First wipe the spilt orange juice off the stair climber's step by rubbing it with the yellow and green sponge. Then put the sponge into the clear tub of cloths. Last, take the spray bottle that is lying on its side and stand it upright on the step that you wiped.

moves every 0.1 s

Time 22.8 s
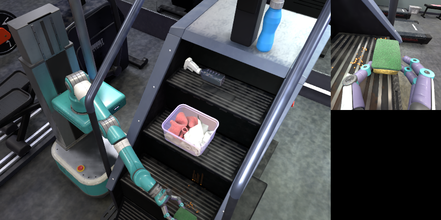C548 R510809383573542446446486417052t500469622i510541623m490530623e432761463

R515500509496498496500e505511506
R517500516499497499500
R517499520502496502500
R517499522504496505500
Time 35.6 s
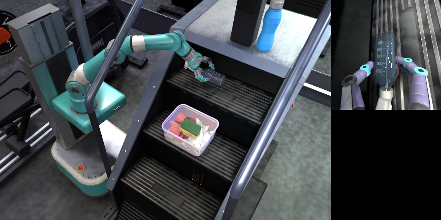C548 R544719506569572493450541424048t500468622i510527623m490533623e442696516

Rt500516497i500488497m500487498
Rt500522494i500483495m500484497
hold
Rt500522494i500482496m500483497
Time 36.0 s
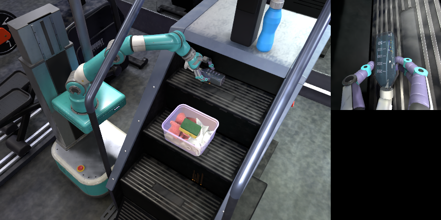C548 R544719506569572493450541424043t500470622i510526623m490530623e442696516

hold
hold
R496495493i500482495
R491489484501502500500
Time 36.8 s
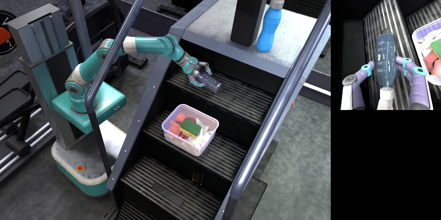C548 R537712487572568490440556443043t500471622i510526623m490530623e436691510

R480495448517522492500
R479500449518522492500
R478506450518522492500
R477511451518522492500
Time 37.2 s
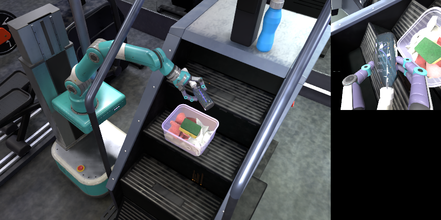C548 R528713465576563484435573481043t500471622i510526623m490530623e428687504

R477515452519522493500
R477517453519522493500
R477519454518521493500
R477521456518521493500
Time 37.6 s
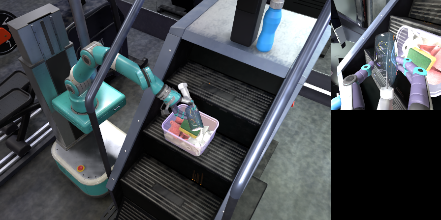C548 R519721445576561477443579522043t500471622i510526623m490530623e423686498

R478524458519521493500
R478527460520521492500
R480530464520521492500
R481533468520520493500
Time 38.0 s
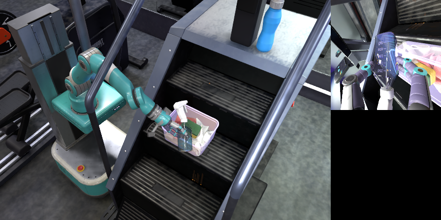C548 R510733429575560472465572559043t500471622i510526623m490530623e421688491

R483536473521519493500
R484540477521518493500
R487543482522518493500
R489546486523518493500
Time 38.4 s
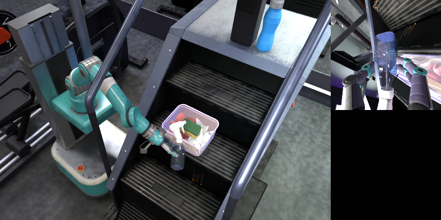C548 R504750420573562471491551586043t500471622i510526623m490530623e422693484

R492548490523517493500
R493550493522517493500
R495551496522518493500
R495551498522518494500
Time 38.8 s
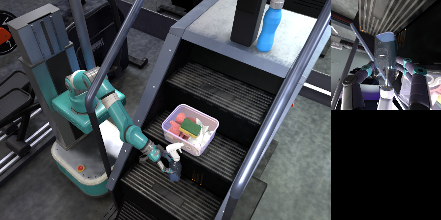C548 R502772417573563473518519596043t500471622i510526623m490530623e425701476

R496548499518515495500
R496543500514512496500
R497534500509508497500
R498523500
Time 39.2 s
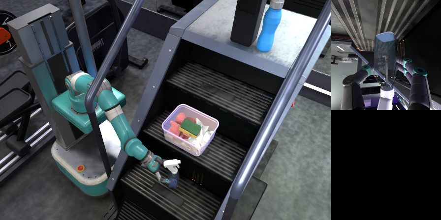C548 R501789416572565474534501594043t500471622i510526623m490530623e428710471

R499510501
R499502501500500500500
hold
hold
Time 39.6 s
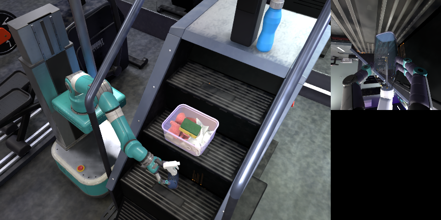C548 R500791417572565474534500594043t500471622i510526623m490530623e429712470

R500499500
R500501500
R500503500
R500504500499500499500
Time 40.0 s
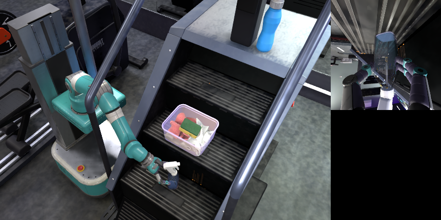C548 R500792417572564474534501594043t500471622i510526623m490530623e429712470

R500505500
R499505500
R499504500
R499504500499500499500
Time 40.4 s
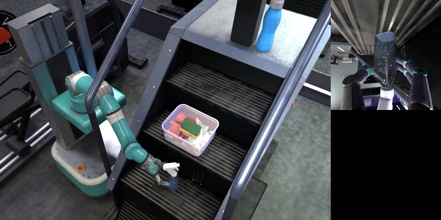C548 R500795416572564473534501594043t500471622i510526623m490530623e429714470

R500505500
R500505500
R500504501
R500504501
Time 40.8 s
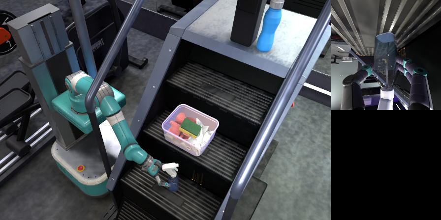C548 R500797417573563473534502594043t500471622i510526623m490530623e430715469

R500505500
R500499500
R499499500
hold
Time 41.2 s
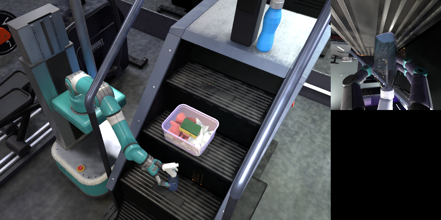C548 R500796417573563473534502594043t500471622i510526623m490530623e430715469

hold
hold
hold
R500501500t500516496i500485496m500486497
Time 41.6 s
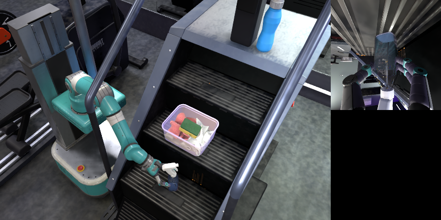C548 R500796417573563473534502594043t500471622i510526623m490530623e430715469

Rt500506499i500494499m500494499
Rt500499500i500501500m500501500
Rt500498500i500502500m500502500
Rt500497500i500503500m500503500
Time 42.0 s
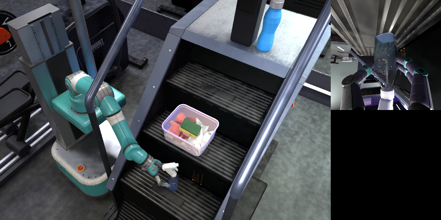C548 R500797417573563473534502594047t500469622i510528623m490532623e430715469

Rt500496500i500504500m500504500
Rt500489500i500513500m500510500
Rt500487500i500515500m500511500
Rt500490500
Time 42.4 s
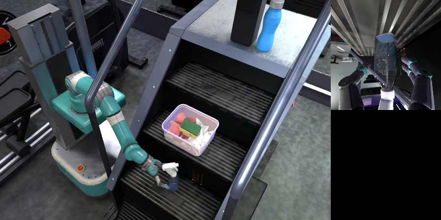C548 R500797417573563473534502594069t500458622i510540624m490542624e430715469

hold
hold
hold
R499499500
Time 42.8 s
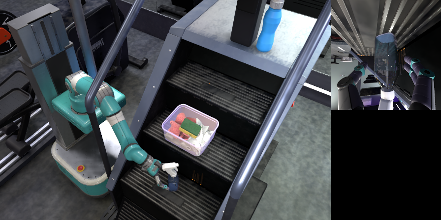C548 R500797417573563473534502594075t500455622i510544623m490544623e430715469

R494498502
R487496505500500501500
R482495509501500503500
R479495511502500505500
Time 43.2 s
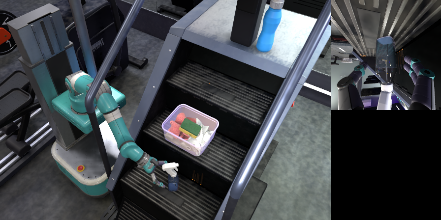C548 R495795419571565473534502594075t500455622i510544623m490544623e428711470

R480493509503500506500
R483492506503500507500
R486492504503500507500
R487492504502500507500
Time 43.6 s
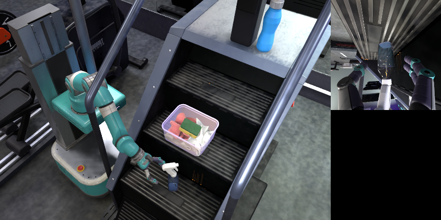C548 R487792422565572476534501594075t500455622i510544623m490544623e424705472

R489493502502500505500
R492496501501500503500
R496498501501500502500
hold
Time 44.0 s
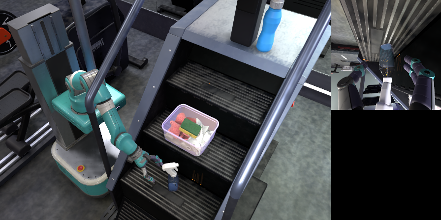C548 R484790422561576477534501594075t500455622i510544623m490544623e422702474

hold
hold
hold
hold
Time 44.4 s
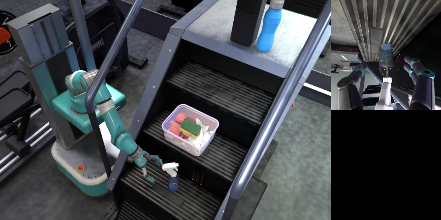C548 R485790423561576477534501594075t500455622i510544623m490544623e422702474

hold
hold
hold
hold
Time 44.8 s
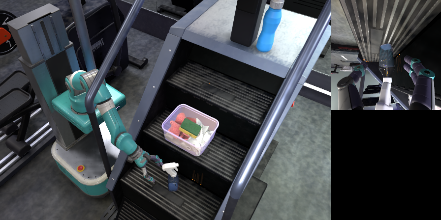C548 R485790423561576477534501594075t500455622i510544623m490544623e422702474

hold
hold
hold
hold
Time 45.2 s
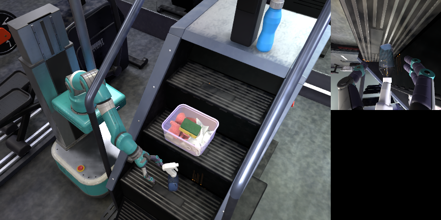C548 R485790423561576477534501594075t500455622i510544623m490544623e422702474

hold
hold
hold
hold
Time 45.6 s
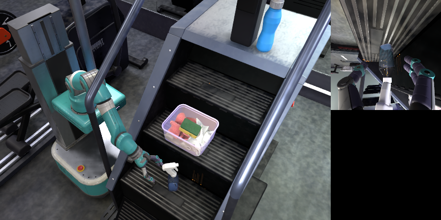C548 R485790423561576477534501594075t500455622i510544623m490544623e422702474

done
